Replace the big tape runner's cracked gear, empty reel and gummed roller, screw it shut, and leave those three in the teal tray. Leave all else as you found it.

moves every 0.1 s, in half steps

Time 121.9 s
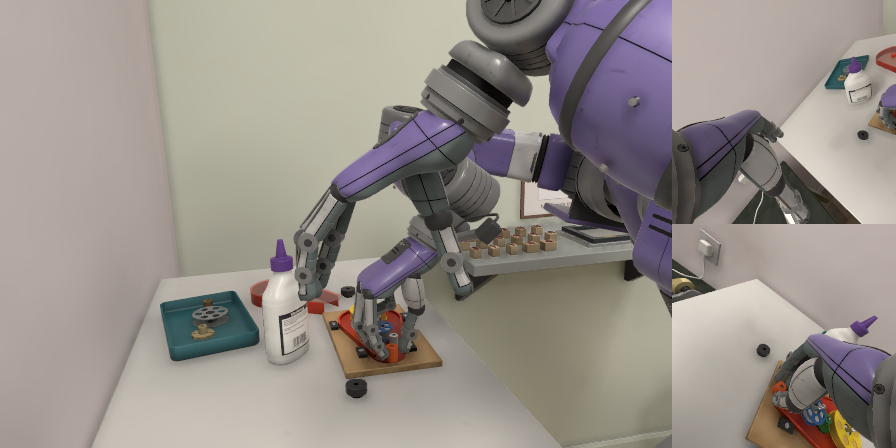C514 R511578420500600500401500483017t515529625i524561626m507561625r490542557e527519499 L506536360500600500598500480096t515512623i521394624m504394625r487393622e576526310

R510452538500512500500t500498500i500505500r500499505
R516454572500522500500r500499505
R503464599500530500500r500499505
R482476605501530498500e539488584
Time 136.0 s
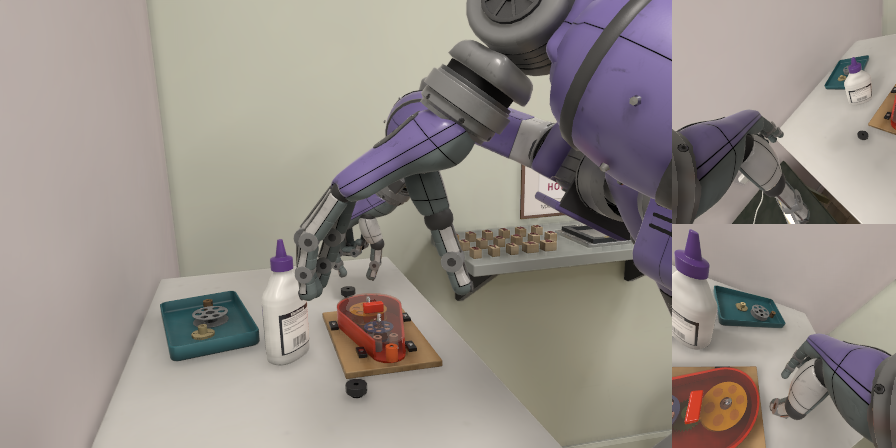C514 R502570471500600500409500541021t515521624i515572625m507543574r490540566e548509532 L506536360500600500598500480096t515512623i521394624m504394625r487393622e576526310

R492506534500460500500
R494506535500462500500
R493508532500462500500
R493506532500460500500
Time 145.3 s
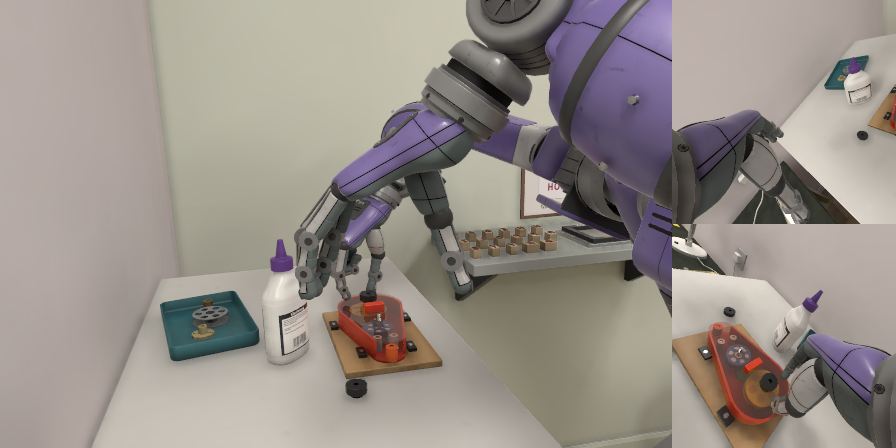C514 R501573456500600500415500447017t515524624i515569625m506543573r490540565e553515539 L506536361500600500598500480096t515512623i521394624m504394625r487393622e576526310

R523500435r500500501e463476457
R550500466t502501500i500501500
R549500508t507507500
R516500550m500500501
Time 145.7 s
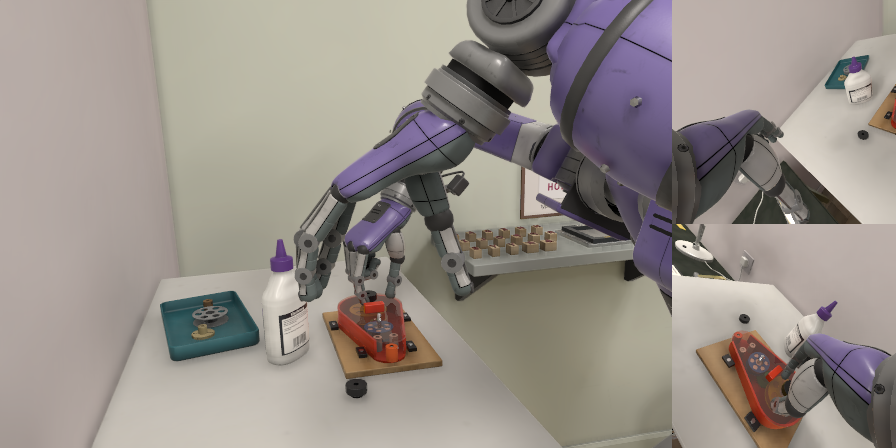C514 R510573452500600500415500447018t515524625i515571625m506543573r490540566e551513536 L506536360500600500598500480096t515512623i521394624m504394625r487393622e576526310

R477500562t501500500
R449502535t499499500
R453502492i500491499
R484500450i500497500
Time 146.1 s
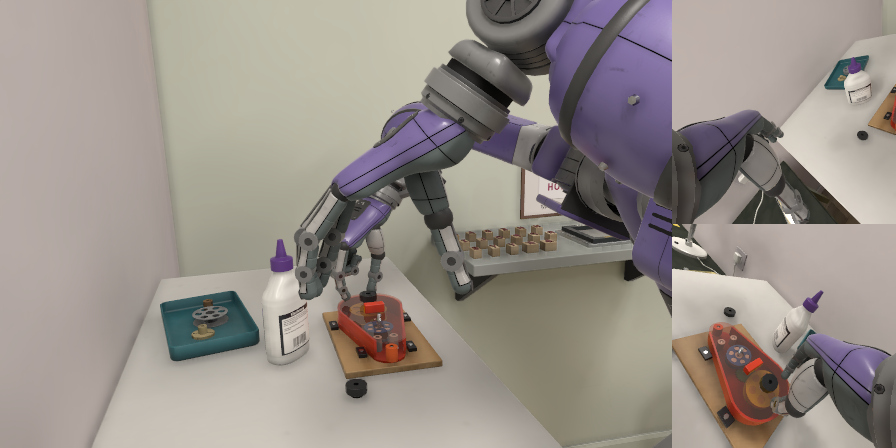C514 R502573456501600500415500447018t515524625i515569625m506543574r490540566e553515539 L506536361500600500598500480096t515512623i521394624m504394625r487393622e576526310

R523500438i500499500e465476458
R550498466e493484488
R549498508t507507499e522500519
R517500548t503503499e542516542
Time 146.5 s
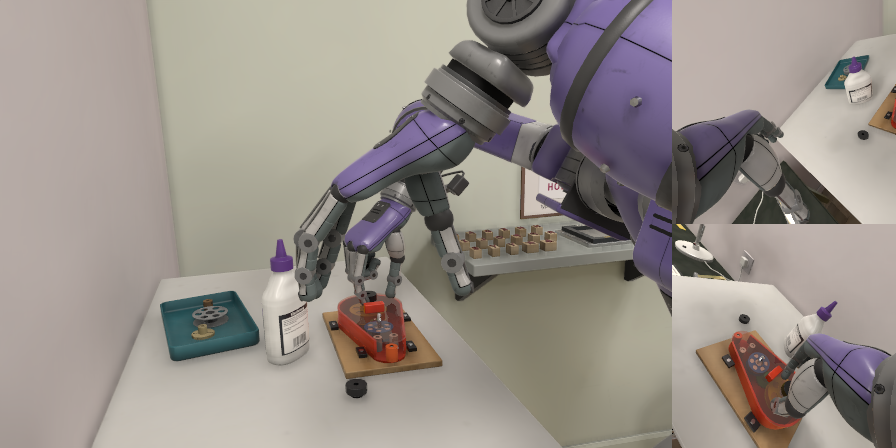C514 R510573452500600500415500447018t515524624i515570625m506543574r490540566e551513536 L506536360500600500598500480096t515512623i521394624m504394625r487393622e576526310

R477500562t500501500e541518540
R450502538e510510512
R452502494i500492499e477496480
R483500452i500498500e459482460
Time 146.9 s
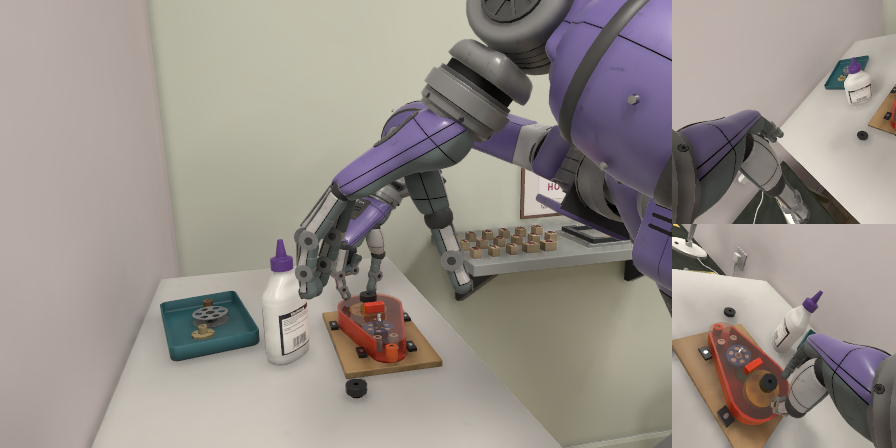C514 R501573456500600500415500447018t515524624i515570625m506543574r490540566e553514539 L506536361500600500598500480096t515512623i521394624m504394625r487393622e576526310

R523500435
R551498465
R550500507t506507500
R516500550
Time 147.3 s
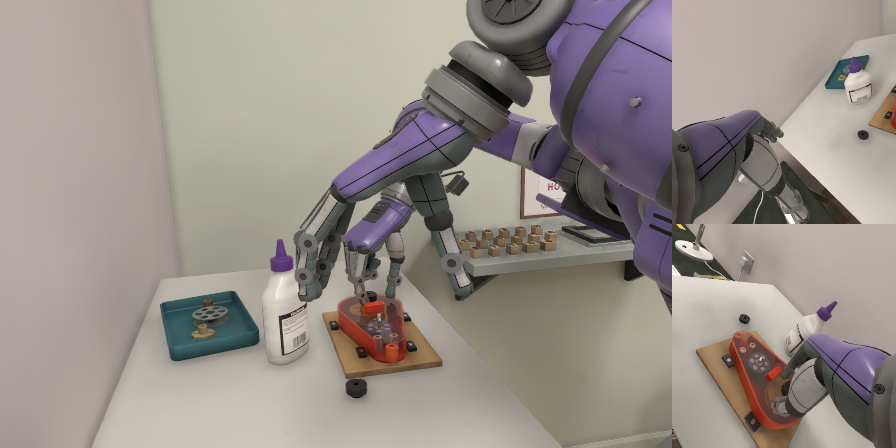C514 R510573452500600500415500447018t515524625i515571626m506543574r490540566e551513536 L506536360500600500598500480096t515512623i521394624m504394625r487393622e576526310

R477500562t500501500
R450502538
R452502494i500492499
R482500451t500499500i500498500e458480458
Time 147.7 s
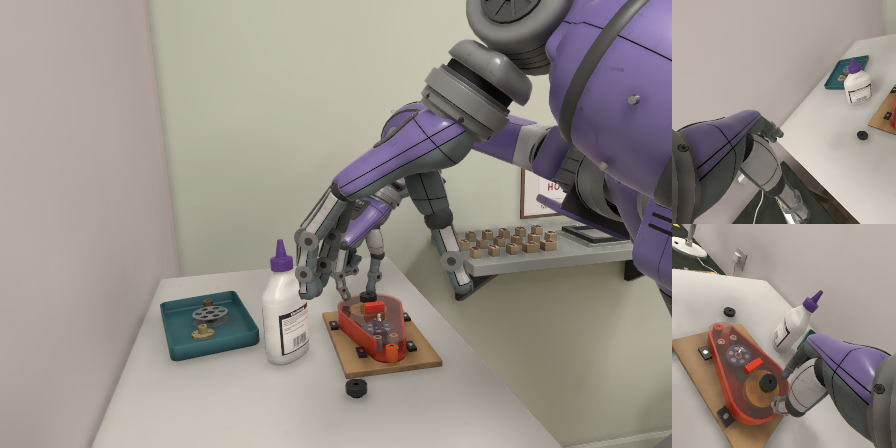C514 R502573457500600500415500447017t515524625i515570626m506543574r490540566e553515539 L506536361500600500598500480096t515512623i521394624m504394625r487393622e576526310

R523500435
R550498466
R552498507t507507499
R516500550t502503500
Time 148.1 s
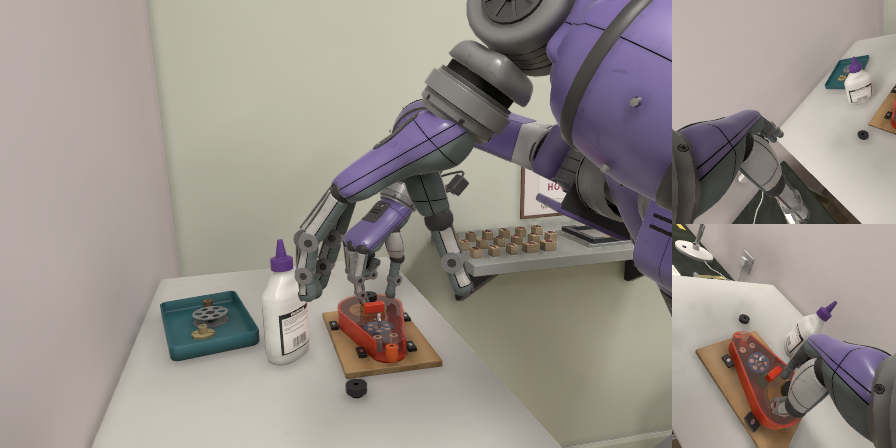C514 R510573452500600500415500447018t516524624i515570626m506543574r490540566e551513536 L506536360500600500598500480096t515512623i521394624m504394625r487393622e576526310

R478500563t500501500
R450502538
R450502493i500491498e476492477
R482500449i500498499e457482457
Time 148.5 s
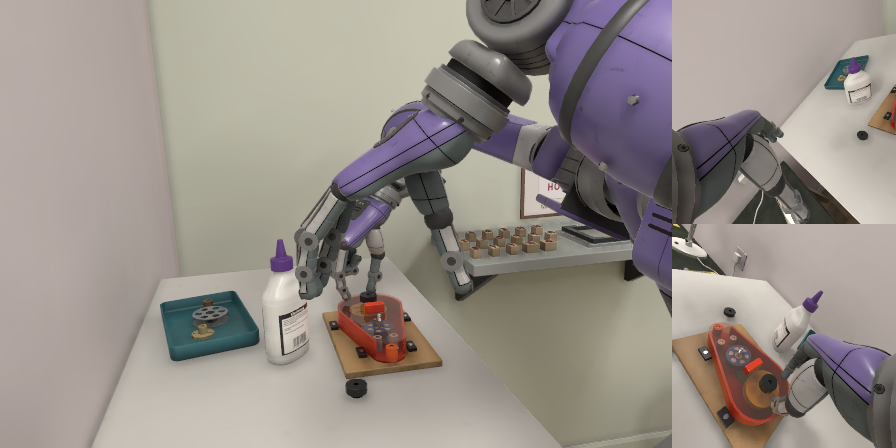C514 R501573456500600500415500447017t515524625i515569625m506543574r490540566e553515539 L506536361500600500598500480096t515512623i521394624m504394625r487393622e576526310

R524500436e464480460
R552500467e492492489
R552498507t510506500e522502519
R517498548t504503499i500501500e543512541
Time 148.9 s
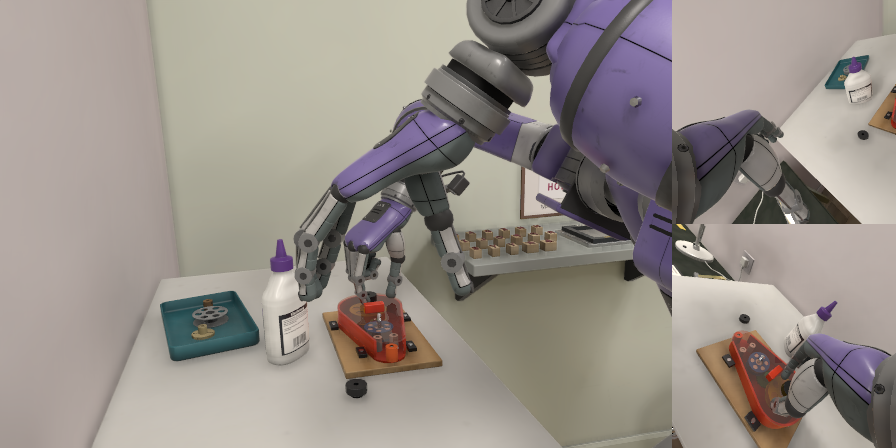C514 R510573452500600500415500447018t516524625i515570625m506543574r490540566e551513536 L506536360500600500598500480096t515512623i521394624m504394625r487393622e576526310

R477500562t501501500e541518540
R448502539t499500500e510508512
R447504499i499491499
R481502453i499497500
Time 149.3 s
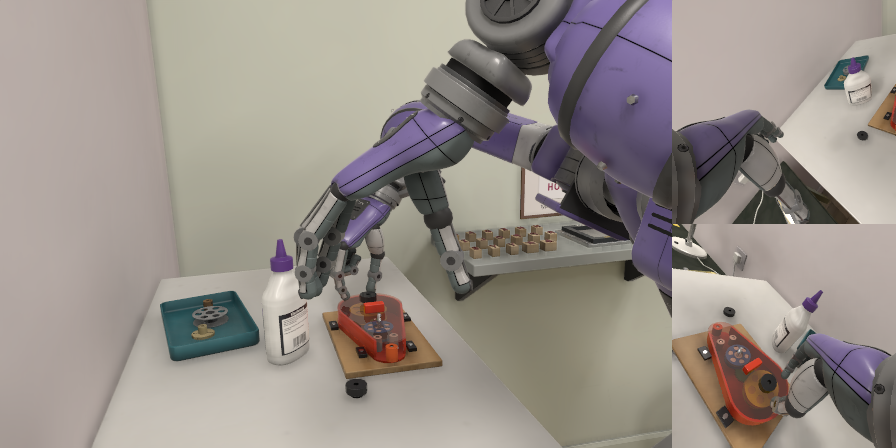C514 R501573456501600500415500447018t515524624i515570625m506543574r490540566e553514538 L506536361500600500598500480096t515512623i521394624m504394625r487393622e576526310

R524500436
R552498465
R553498506t511505500
R515500547t504503500
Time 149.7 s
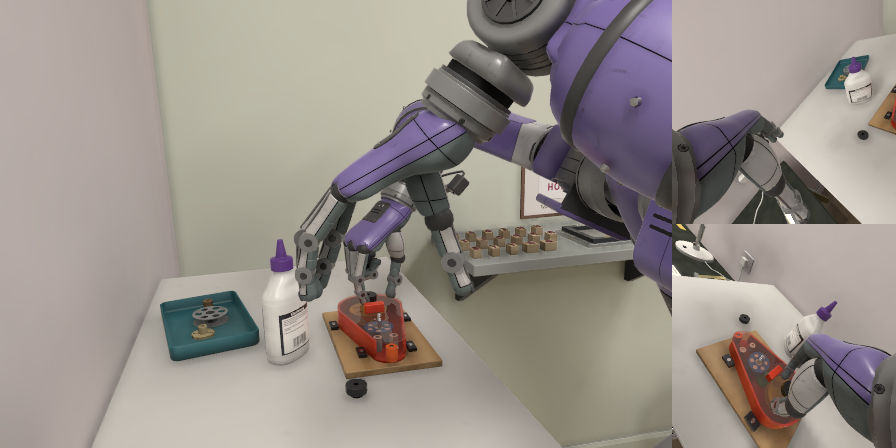C514 R510573452500600500415500447018t515523624i515571625m506543574r490540566e551513536 L506536360500600500598500480096t515512623i521394624m504394625r487393622e576526310

R477502562e540516537
R449502540t499500500e511504510
R449502500i499491499e480490481
R483500452i500498500
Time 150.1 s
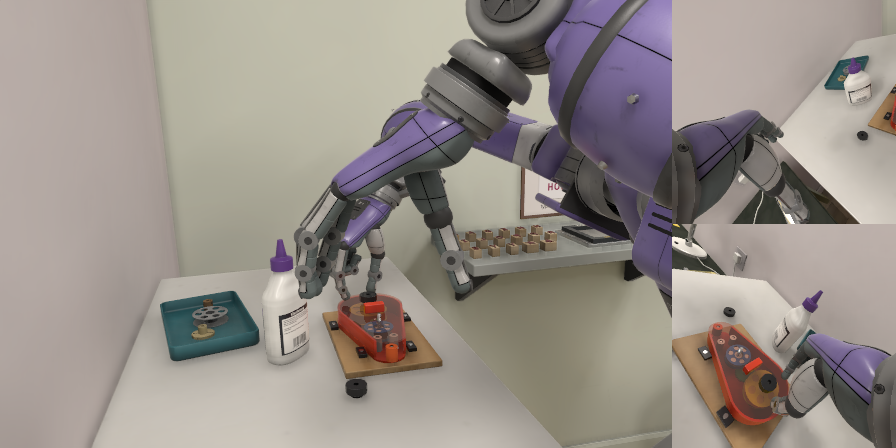C514 R501573456501600500415500447018t515524624i515569625m506543574r490540566e553514538 L506536361500600500598500480096t515512623i521394624m504394625r487393622e576526310

R524500436
R550498466
R553498506t510506501
R517500548t504503500
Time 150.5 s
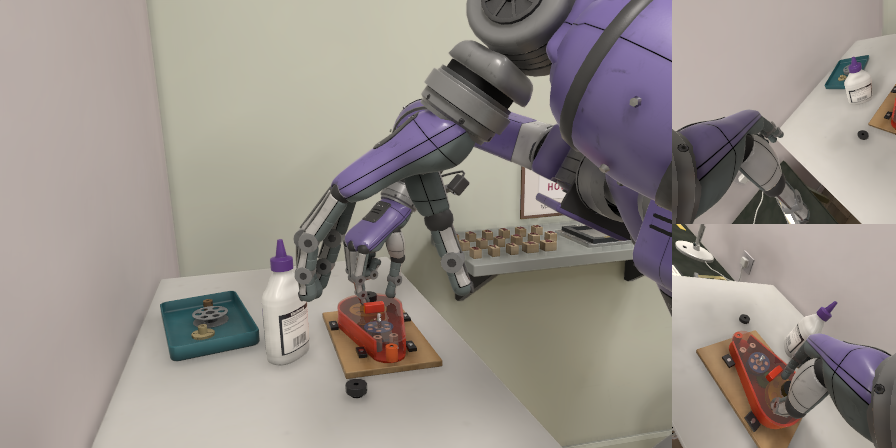C514 R509573451500600500415500447019t514523624i515570626m506543574r490540566e551512536 L506536360500600500598500480096t515512623i521394624m504394625r487393622e576526310

R477500562t501501500
R448502539
R448504497i499491499e478492481
R483502452i500497499
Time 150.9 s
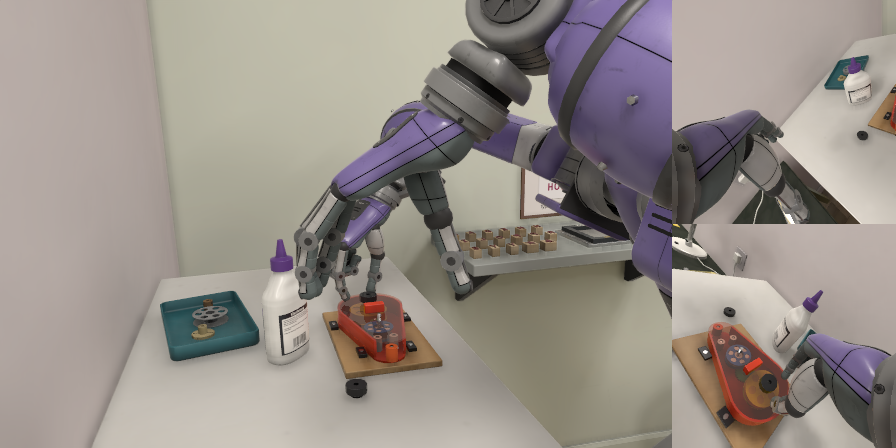C514 R501574456501600500415500447017t515524624i515570626m506543574r490540566e553514538 L506536361500600500598500480096t515512623i521394624m504394625r487393622e576526310

R522498437i500499500
R529498472i500501500
R520500510t510506500
R506502525t506506500
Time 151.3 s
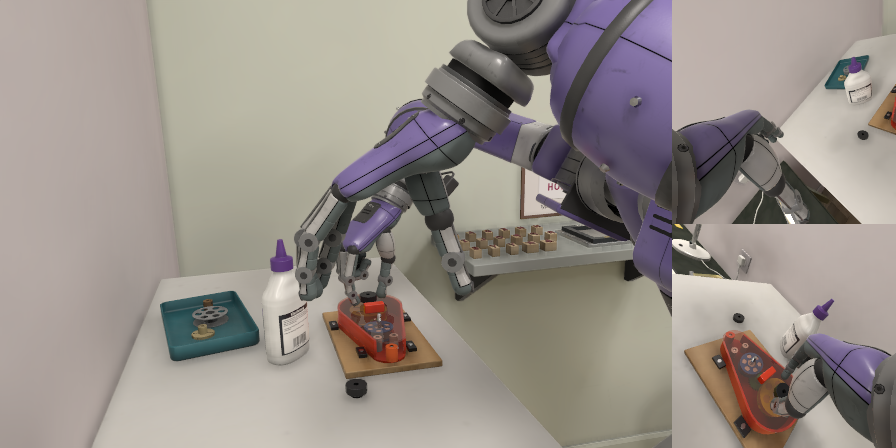C514 R506573452500600500415500447018t515524624i515570625m506543574r490540566e551513535 L506536360500600500598500480096t515512623i521394624m504394625r487393622e576526310

Rt501501500
hold
hold
R498500499500502500500t499503500i500497500
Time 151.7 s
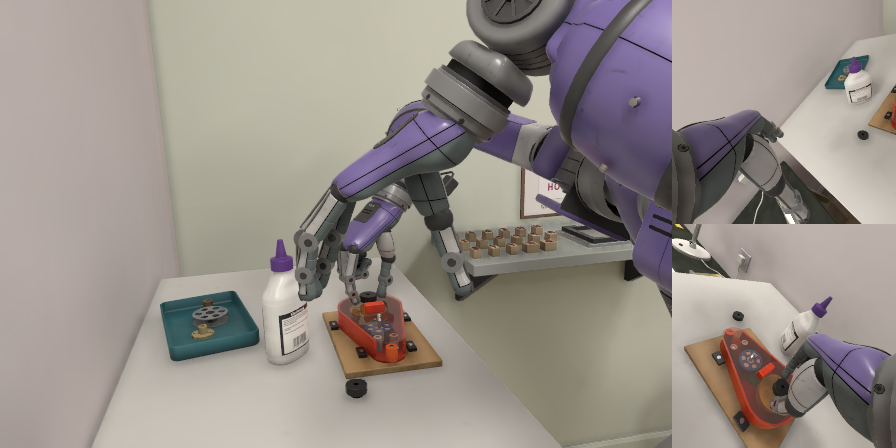C514 R506574453500600500415500447018t516524625i515570625m506543574r490540566e552513537 L506536360500600500598500480096t515512623i521394624m504394625r487393622e576526310

R498500499500504500500t499505500i500495500
R500500500500514500500t499505500i500495500
R500500500500528500500t500501500i500494500
R500500500500560500500t500501500i500498500e474474463
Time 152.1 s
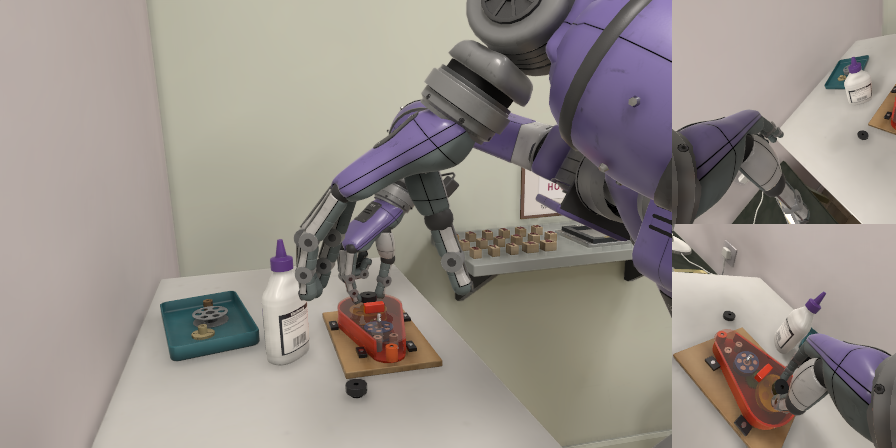C514 R506574453500600500408500461013t515527625i515566626m506543574r490540566e551513536 L506536360500600500598500480096t515512623i521394624m504394625r487393622e576526310

R500500500501588498500t501511497i501489497m500500499r500500499
R500500500502602501500t502521493i503480492m500500497r500500497
R500500500502606501500t504527490i505474489
R500500500502610501500m500500497r500500497e447470399
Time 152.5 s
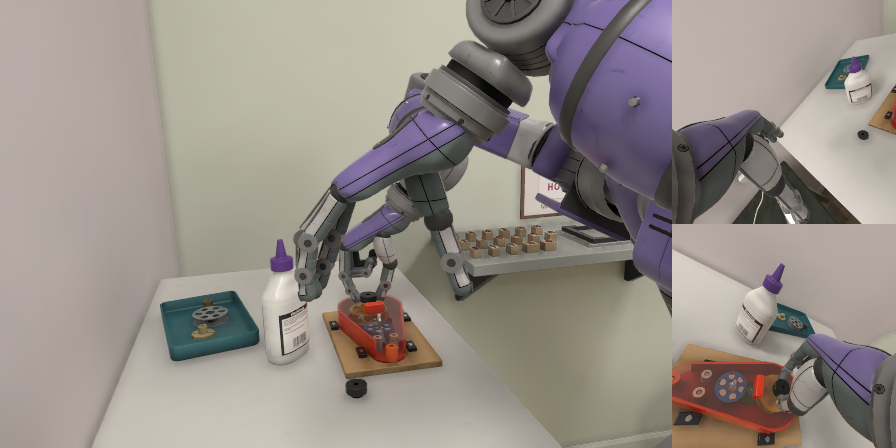C514 R506574453501600500405501531008t509530623i522563625m506543571r490540563e540506521 L506536360500600500598500480096t515512623i521394624m504394625r487393622e576526310

R500498500500600500500t510526491i501476490m500500497r500500497
R501498498502566501500t513525491i496477490m500500497
Rt514522493i496480492m500500497r500500497
Rt516524492i499478491m500500497
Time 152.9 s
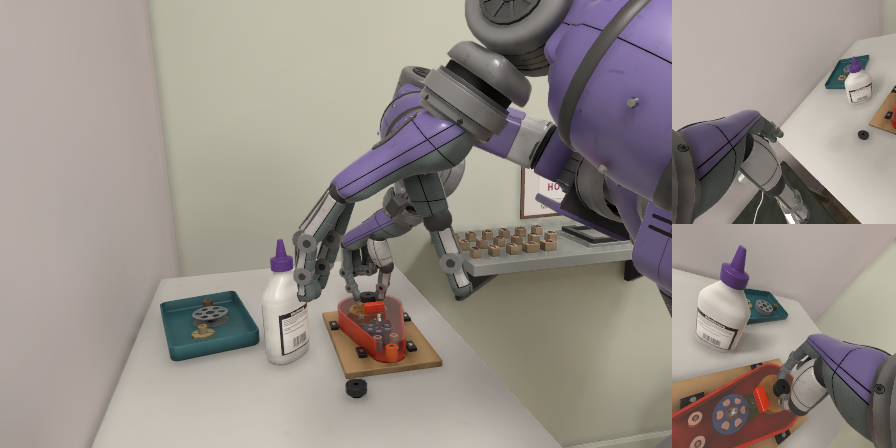C514 R506574453500600500423500564007t507531623i520563625m506543567r490541559e535504508 L506536360500600500598500480096t515512623i521394624m504394625r487393622e576526310

R501498503t517525491i499476490m500500497r500501497
Rt512520494i500480493
Rt503507498i499494498m500500501r500500501
Rt498500500i499500500m500500502
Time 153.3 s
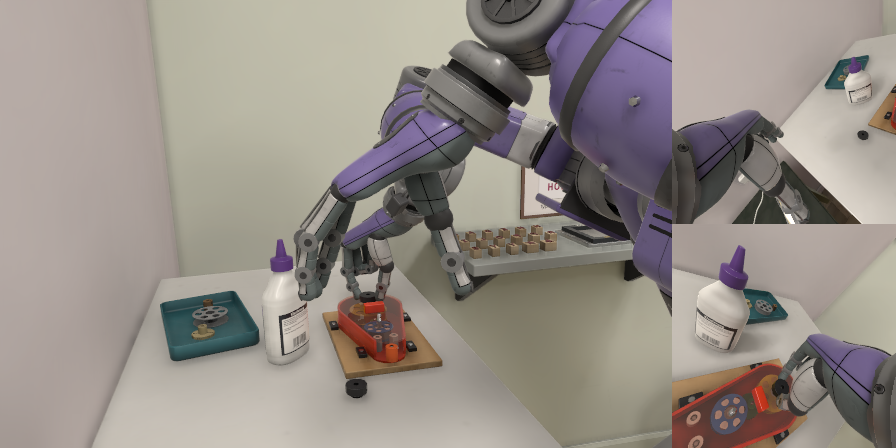C514 R506573453500600500423500564009t508530623i519564625m506543566r490541558e535504508 L506536360500600500598500480096t515512623i521394624m504394625r487393622e576526310

Rt499499500i501501500
Rt500499500i501501500
R500500500500502500500t500498500i500502500
R500498500t502493500i500506500m500500501r500500501
R500480500500500500500t505493501i498508500m500500504r500499504
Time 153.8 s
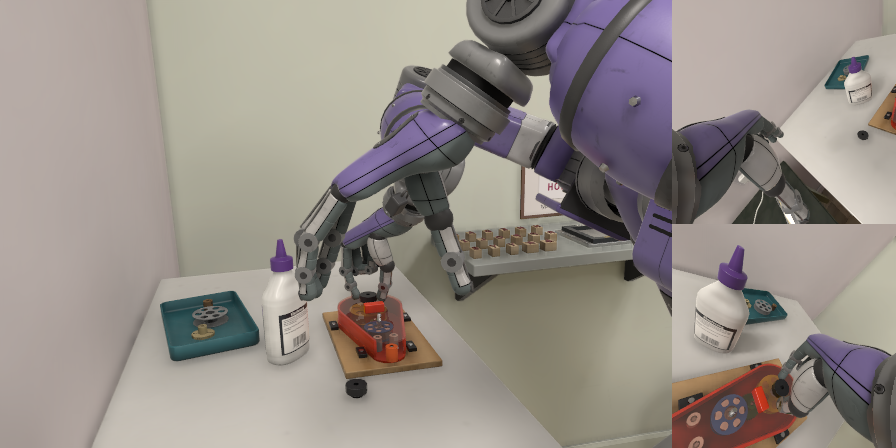C514 R506573453500600500424500564014t507526624i520568626m506543567r490541559e535504508 L506536360500600500598500480096t515512623i521394624m504394625r487393622e576526310

R500460496500494500500t506495501i497505500m500500505r500499505
R497444479500482500500i497501500m500500505r500500504
R495440460500468500500t503499500i498499500r500500503
R493452437500462500500t502500500i498500500
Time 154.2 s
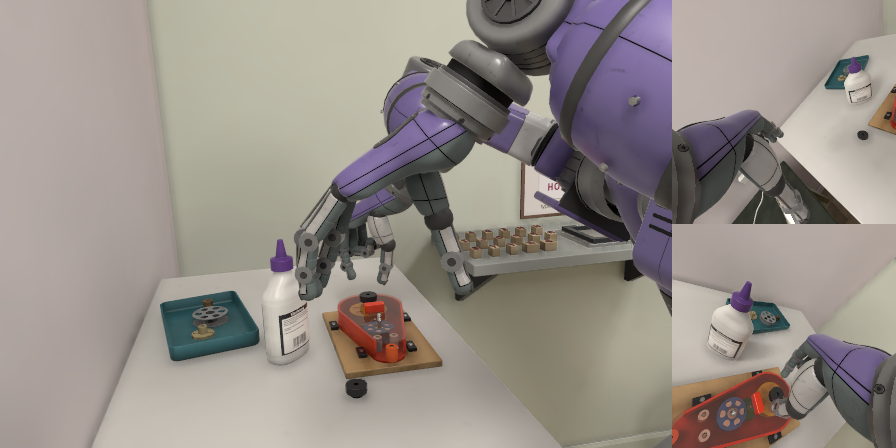C514 R505563449500600501416500555022t513521624i516572626m506543573r490540565e537500508 L506536361500600500598500480096t515512623i521394624m504394625r487393622e576526310

R490474424498460499500e493486463
R488496414498460499500
R487508413500458500500m500501501
R489518417499460502500
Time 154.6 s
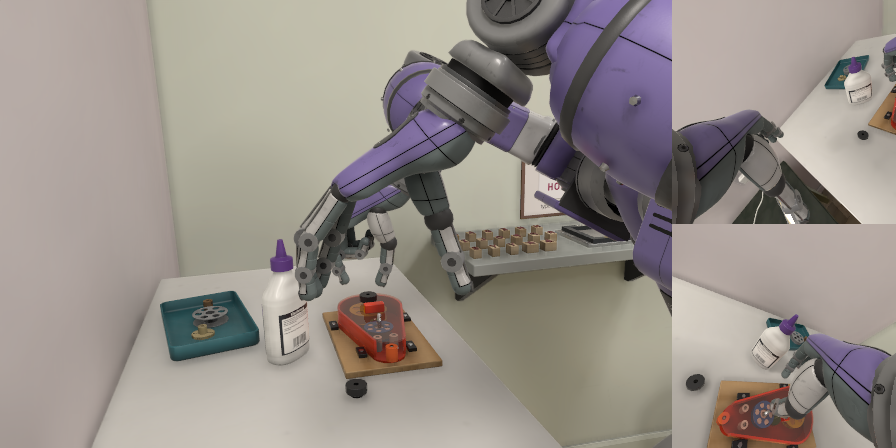C514 R503561432501600501404500529022t515521624i515573626m506543574r490540566e534499499 L506536360500600500598500480096t515512623i521394624m504394625r487393622e576526310

R490524420497460501500
R491532418498460499500
R489536421500460500500
R488540428499460502500
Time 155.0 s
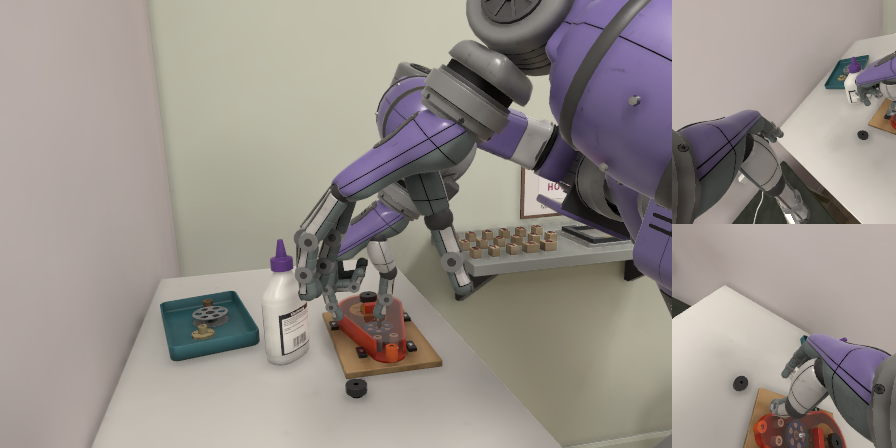C514 R501567416501600501400501500022t515521624i515573626m506544574r490540566e530504490 L506536360500600500598500480096t515512623i521394624m504394625r487393622e576526310

R490540437497460501500
R493532454497460501500e489526490
R498520472497462501500e496514505
R499510488498476499500
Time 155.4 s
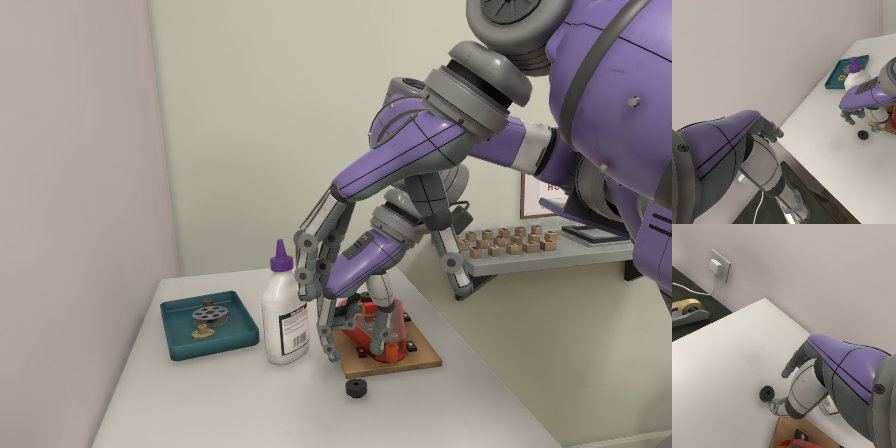C514 R499573405500600500404500472022t515521624i515573626m506544574r490540566e527509487 L506536360500600500598500480096t515512623i521394624m504394625r487393622e576526310

hold
hold
hold
hold
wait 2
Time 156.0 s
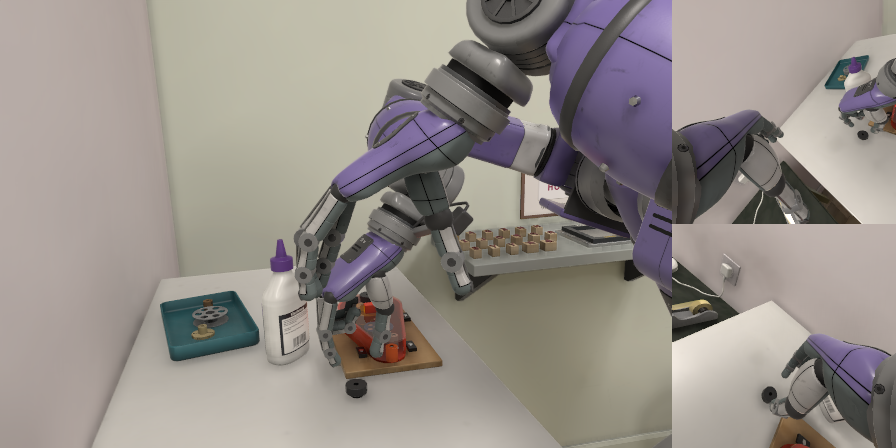C514 R499574405501600500405501469022t515521624i515573626m506544574r490540566e527509487 L506536360500600500598500480096t515512623i521394624m504394625r487393622e576526310

R498518499
R498536499
R498544499
R500538500
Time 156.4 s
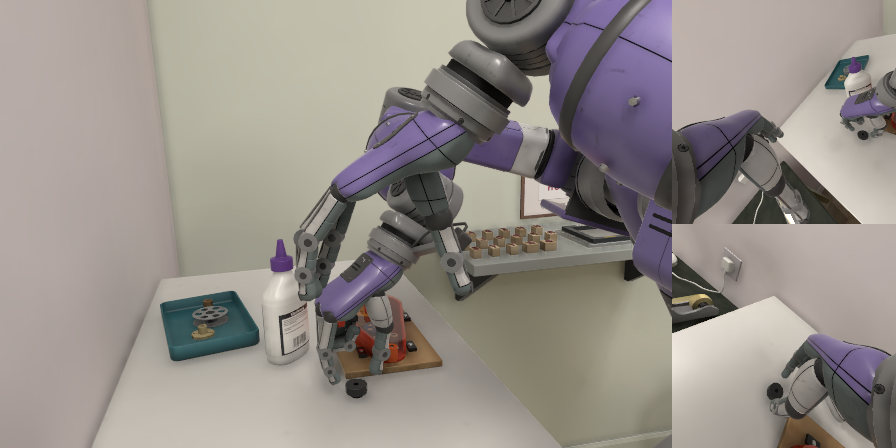C514 R499580405501600500405501469022t515521624i515573626m506544574r490540566e526512487 L506536360500600500598500480096t515512623i521394624m504394625r487393622e576526310

R500528500
R500518500
hold
hold
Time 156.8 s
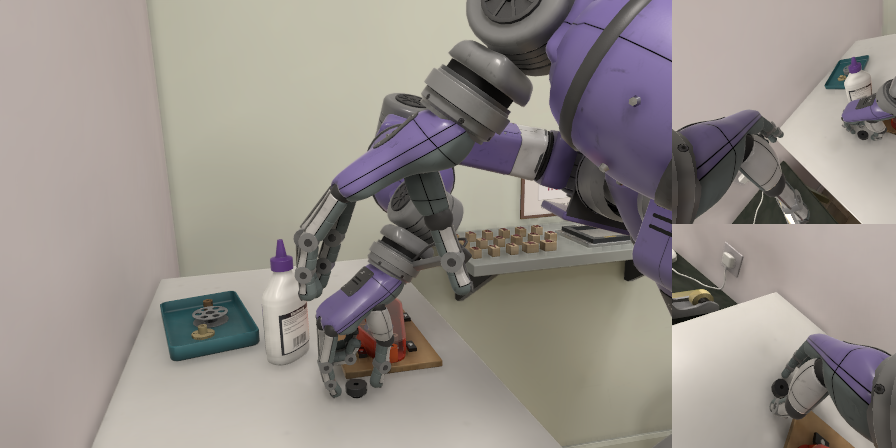C514 R499584405501600500405501469022t515521624i515573626m506544574r490540566e525515486 L506536360500600500598500480096t515512623i521394624m504394625r487393622e576526310

hold
Rt500506500i500494500
R500500500
Rt500505500i500493500
Rt500505500i500493500
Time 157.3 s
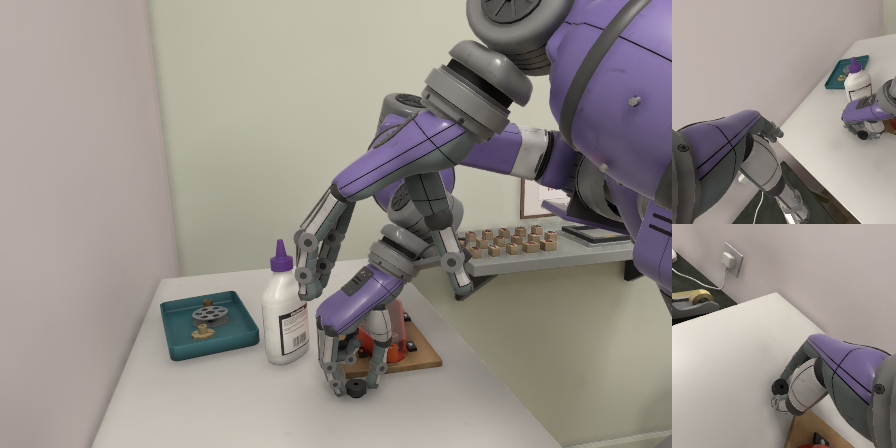C514 R499583405501600500405500469013t515527625i515566626m506544574r490540566e525515486 L506536360500600500598500480096t515512623i521394624m504394625r487393622e576526310

Rt500504500i500493500
Rt500502499i500496499
Rt501507498i501493497m500500498r500500499
Rt501512497i502489496m500500497r500500497
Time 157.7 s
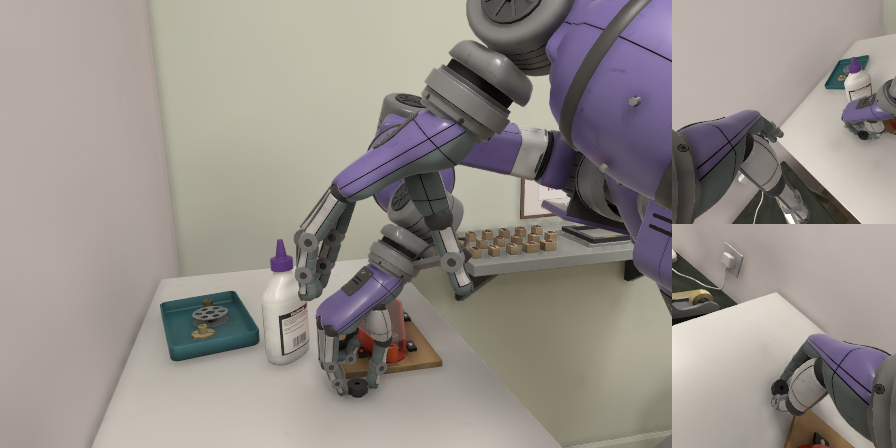C514 R499583405501600500405501469012t515527624i515564625m506544573r490540565e525515486 L506536360500600500598500480096t515512623i521394624m504394625r487393622e576526310

R501492503502498501500t501513497m500500497
R502476505501494503500m500500497r500500497
R506460519499484502500i501489497m500500497r500500497
R513452542500472500500m500500497
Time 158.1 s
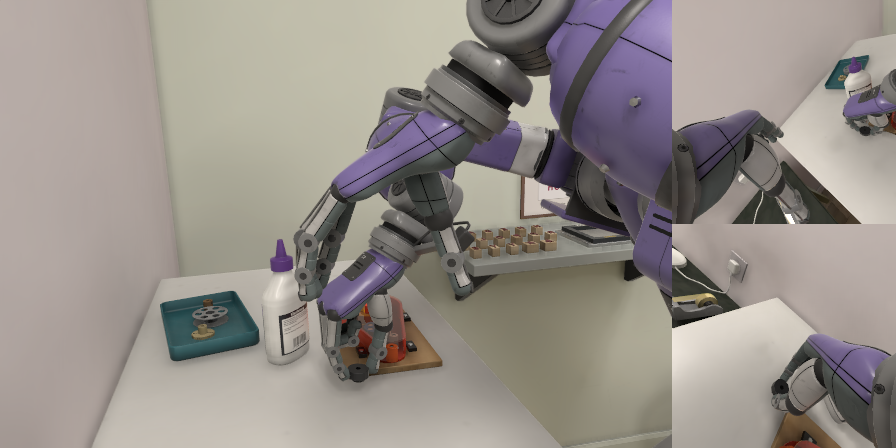C514 R500578407499600500408500461011t515528624i515564625m507544569r490540561e526512489 L506536360500600500598500480096t515512623i521394624m504394625r487393622e576526310

R519454562500466500500m500500497r500500497
R521460570500464500500
R521466575501462498500i502489497m500500497r500501497
R522470578501462498500
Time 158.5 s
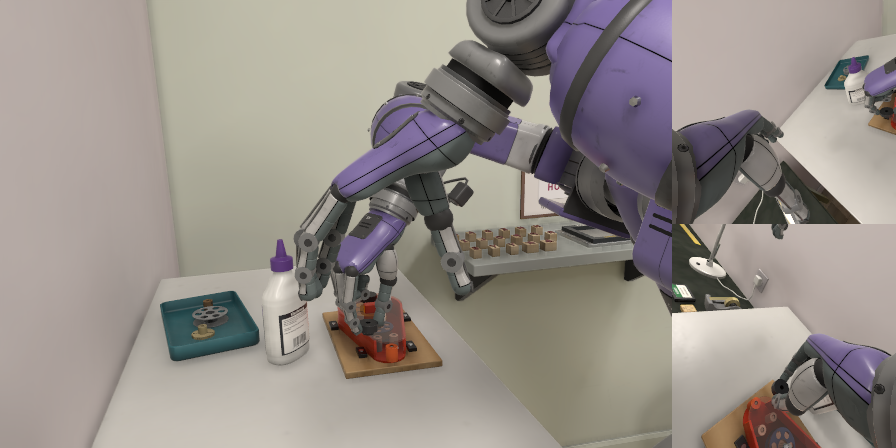C514 R504570422499600500421500439011t515528624i515564625m507544566r490541558e533510509 L506536360500600500598500480096t515512623i521394624m504394625r487393622e576526310

R521480575501464498500m500500497e547504592
R521490570500464500500m500500497r500501499e547510581
R517500553500464500500
R510506534501462498500
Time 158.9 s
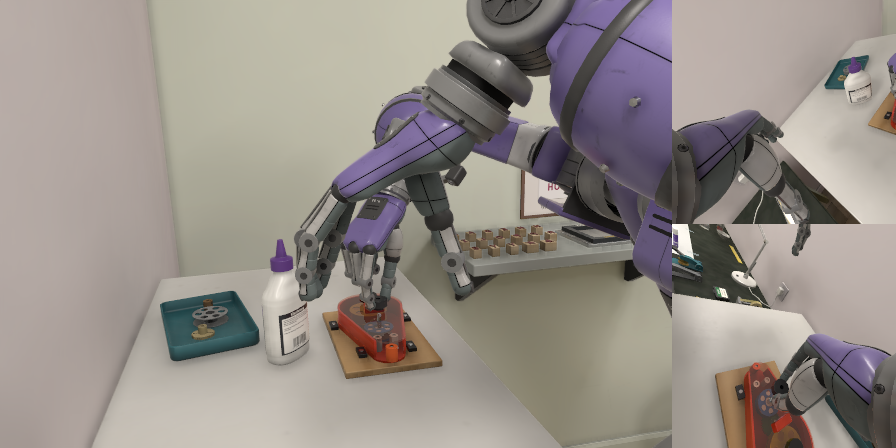C514 R508568435499600500439499421011t515528624i516564625m507544563r490542556e542512526 L506536361500600500598500480096t515512623i521394624m504394625r487393622e576526310

R504508515501470498500m500501500r500501499
R499506506
hold
hold
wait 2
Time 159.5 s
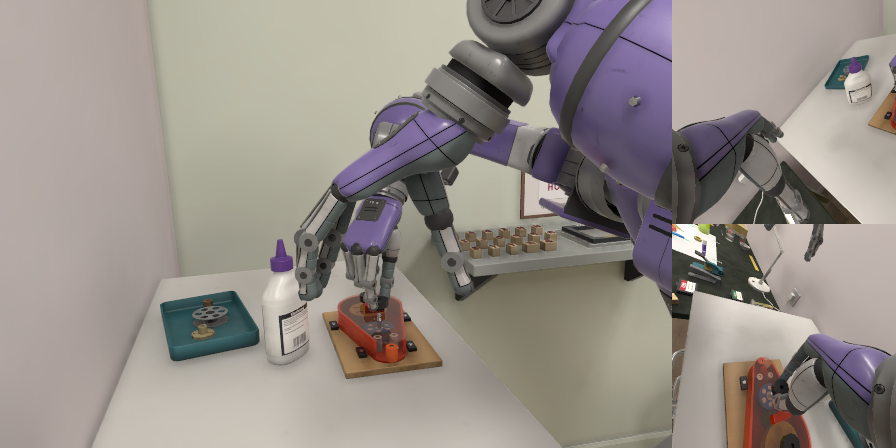C514 R508569436500600500447500415012t515528624i516564625m507545563r490543556e543515528 L506536360500600500598500480096t515512623i521394624m504394625r487393622e576526310

hold
hold
R500506500
R500514500
R501514498
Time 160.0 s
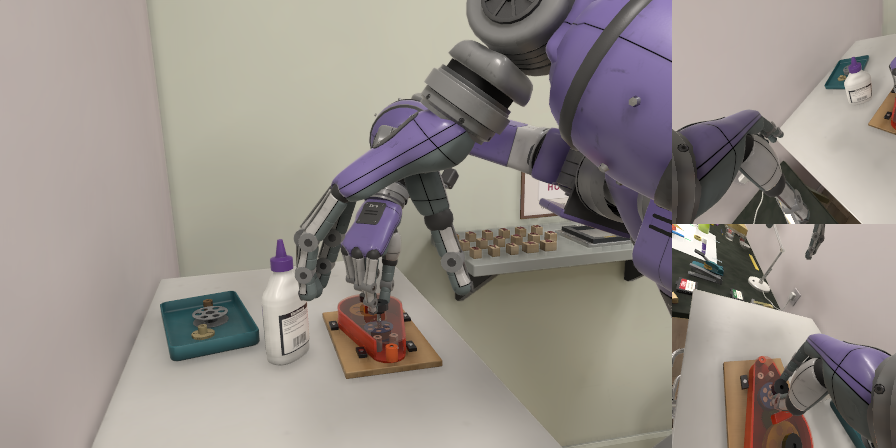C514 R508571436500600500447500415012t515528624i516564625m507545563r490543556e543515528 L506536360500600500598500480096t515512623i521394624m504394625r487393622e576526310

R500510500
R500506500
hold
hold
hold
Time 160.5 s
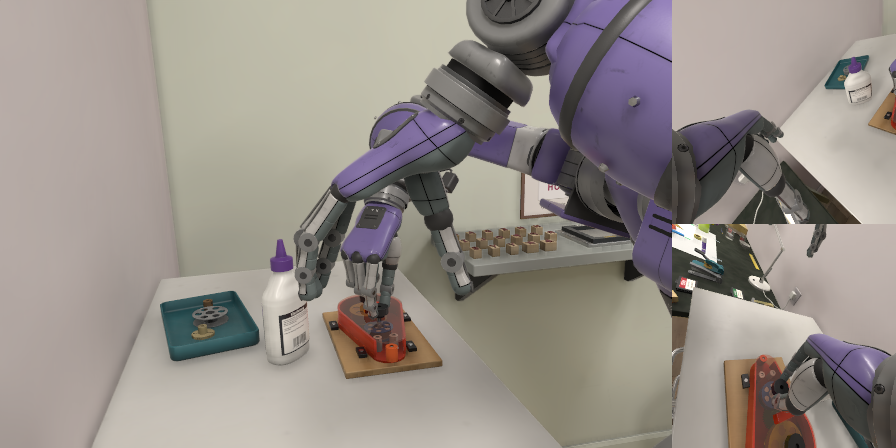C514 R508572436500600500447500415012t515528624i516564625m507545563r490543556e542516528 L506536360500600500598500480096t515512623i521394624m504394625r487393622e576526310

R502504501t503515496i502486496
R502508501500504500500t503516495i502485495
R500508500500524500500t502517495i502484495
R500504500500548500500
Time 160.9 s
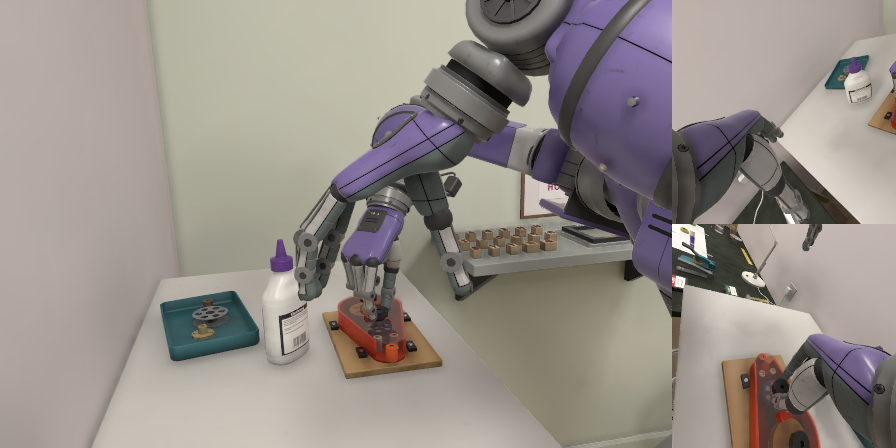C514 R508573436500600500438500421011t515529624i515564625m507545563r490543556e542516528 L506536361500600500598500480096t515512623i521394624m504394625r487393622e576526310

R501500498500562500500e491476478
R500500500500562500500
R500500500500540500500
hold
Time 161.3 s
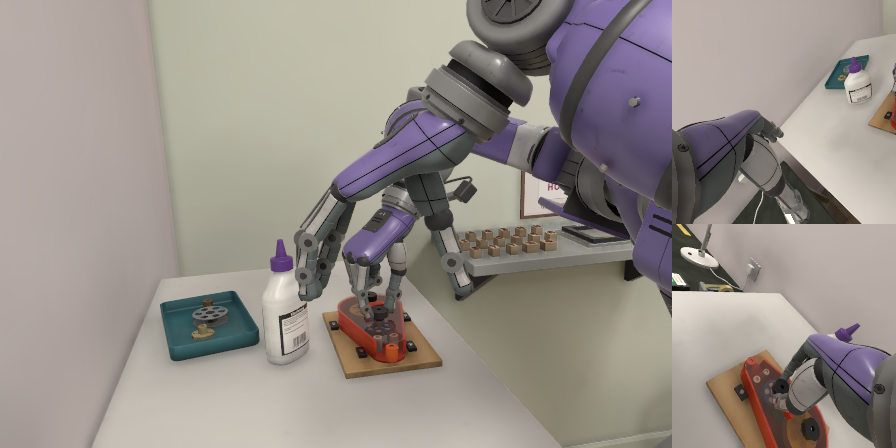C514 R509573436500600500415500447011t514529624i515564625m507545563r490543556e540512524 L506536360500600500598500480096t515512623i521394624m504394625r487393622e576526310

hold
hold
Rt502512497i502487497
R500500500500498500500t501504499i501496499
R500500500500500500500t500499500i500501500
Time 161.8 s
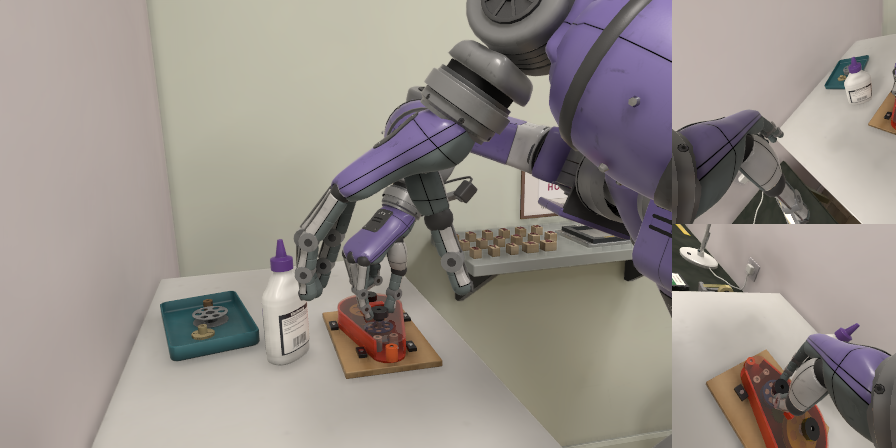C514 R509573436500600500416500446012t514528624i515565626m507545563r490543556e540512524 L506536360500600500598500480096t515512623i521394624m504394625r487393622e576526310

R500502496t500499500
R500502473t500498500i500501500
R503500457t500498500i500502500
R520500477t501498500i500504500
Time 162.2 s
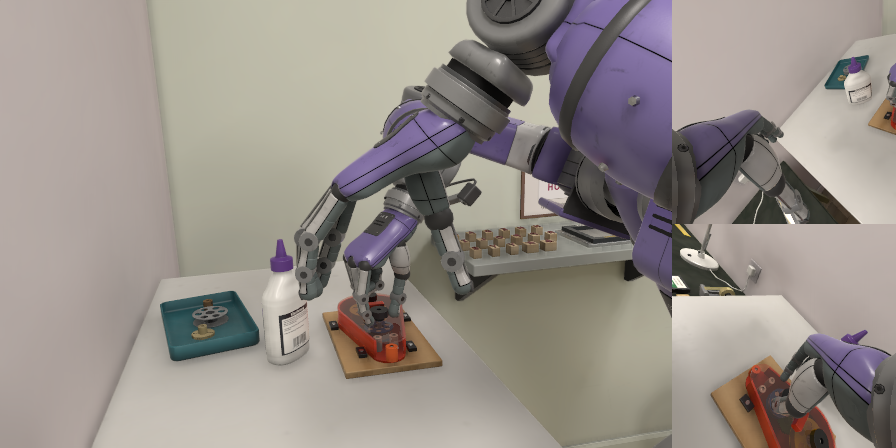C514 R509573431500600500415500447017t514524624i515567626m507545563r490543556e538512520 L506536360500600500598500480096t515512623i521394624m504394625r487393622e576526310

R535500515
R515500552t501499500m500499505r500498504e533498547
R478500563t501500500m500498507r500497506e536506553
R449500535m500498507r500498506
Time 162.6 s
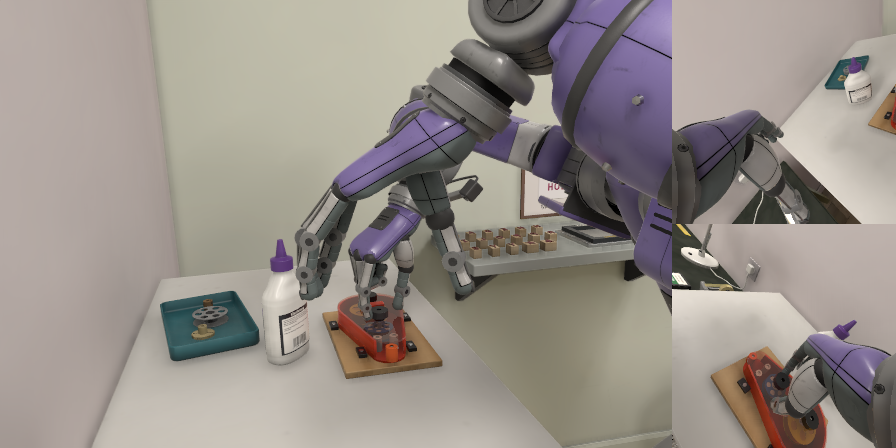C514 R509573440500600500415500447021t515524624i515574626m507544569r490540560e542512526 L506536360500600500598500480096t515512623i521394624m504394625r487393622e576526310

R450502493i499493499m500500504r500500505
R482500451m500500503
R520500436
R549500464t503505500r500500501
